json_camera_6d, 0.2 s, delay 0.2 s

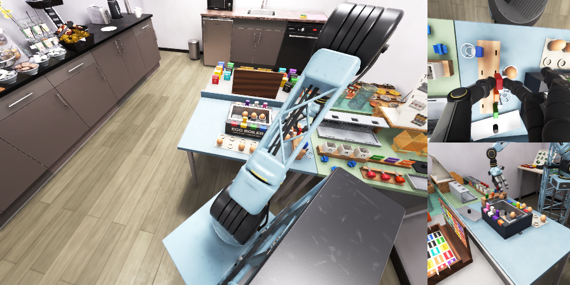R 506 -80 913, -13 71 69, -97 -25 8, 10, tips 0 -17 176, 30 95 176, 0 15 178, -30 101 174. Camera 1582, 0 -64 -77
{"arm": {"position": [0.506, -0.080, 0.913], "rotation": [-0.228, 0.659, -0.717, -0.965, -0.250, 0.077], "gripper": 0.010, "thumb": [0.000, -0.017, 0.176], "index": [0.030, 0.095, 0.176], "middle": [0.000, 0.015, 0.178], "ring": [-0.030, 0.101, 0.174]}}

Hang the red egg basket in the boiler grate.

{"arm": {"position": [0.480, -0.111, 0.891], "rotation": [-0.305, 0.641, -0.704, -0.941, -0.315, 0.121], "gripper": 0.000, "thumb": [0.000, -0.004, 0.170], "index": [0.030, 0.095, 0.176], "middle": [0.000, -0.007, 0.168], "ring": [-0.030, 0.100, 0.174]}}
